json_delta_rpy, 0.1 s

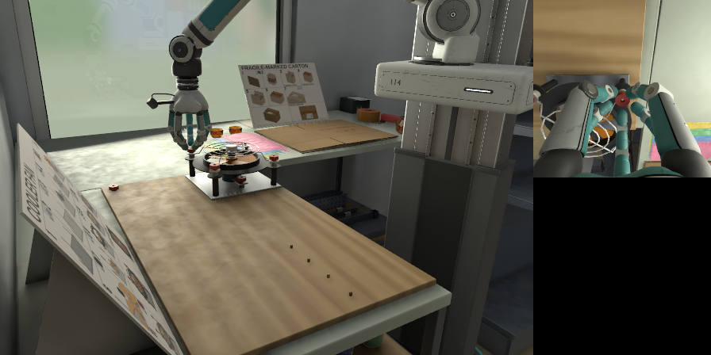R 418 -521 938, 0 0 -100, -94 -34 0, 30, tips 0 -25 147, 21 -7 146, 13 18 146, -13 18 146, -21 -11 147. Base. Camera 1072 445 1243, -66 -67 -33, -71 70 1

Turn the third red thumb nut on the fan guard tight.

{"arm": {"position": {"x": 0.4, "y": -0.3, "z": -2.7}, "rotation": {"roll": 0.0, "pitch": 0.0, "yaw": 0.8}, "thumb": {"thumb_x": 0.0, "thumb_y": 0.3, "thumb_z": -1.1}}}
